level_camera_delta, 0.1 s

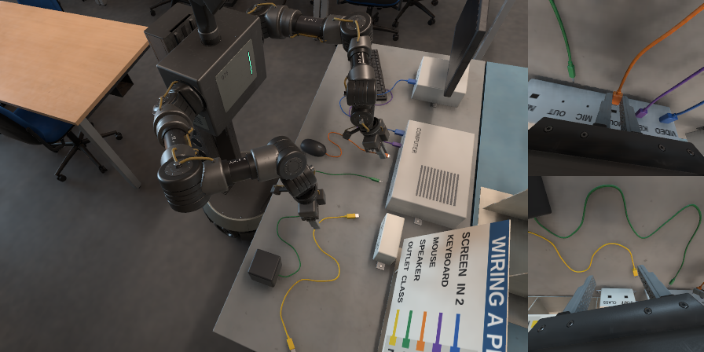R 71 876 403, 26 97 -1, 6 0 100, 75. L 337 967 669, 46 87 -18, 38 0 93, 15. Base. Camera 1868, -8 85 52, 100 10 0

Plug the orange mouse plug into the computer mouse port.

R500500500500500500499 L509501495500500500485 B500500500
